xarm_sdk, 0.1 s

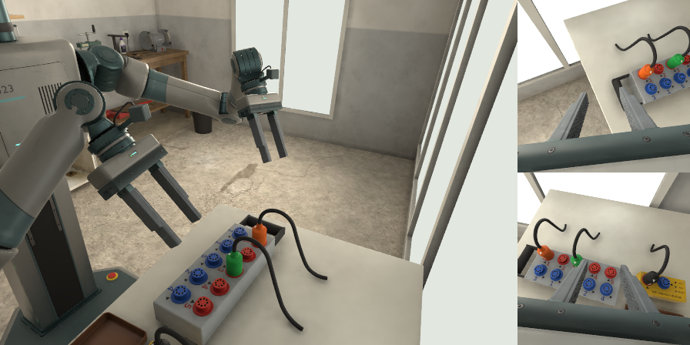R 649 -64 219, 61 16 -77, 18 -98 -6, 60. L 636 311 209, 49 -21 -84, -21 -97 12, 59. Camera 993 -405 587, -43 77 -48, 86 51 3
right.set_servo_cartesian([649.1, -63.9, 219.0, -175.6, -39.0, 7.5])
right.set_gripper_position(398)
left.set_servo_cartesian([635.6, 310.9, 208.5, 172.1, -31.6, -8.0])
left.set_gripper_position(392)

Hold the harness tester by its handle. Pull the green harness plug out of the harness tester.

right.set_servo_cartesian([661.5, -21.8, 199.0, -176.7, -29.6, 5.1])
right.set_gripper_position(352)
left.set_servo_cartesian([653.6, 292.2, 176.1, 167.7, -20.1, -3.5])
left.set_gripper_position(345)
